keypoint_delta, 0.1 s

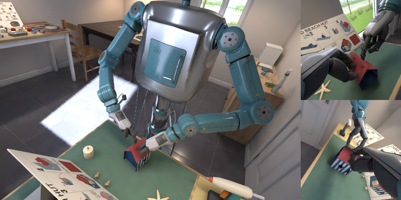R -32 590 485, 15 99 -8, 61 -16 -78, 0, tips 33 78 94, 29 109 122, 5 40 64. L 66 578 420, -26 93 27, 79 4 62, 19, tips 15 -30 125, 23 -63 125, 6 -65 125. Base. Camera 687, 9 59 80, 99 -14 0

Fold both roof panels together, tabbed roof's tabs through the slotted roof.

R500501500500499500500499500t500500500i500501500m500500500 L499502501505499503497499498t500500500i501497501m500500500 B500500500
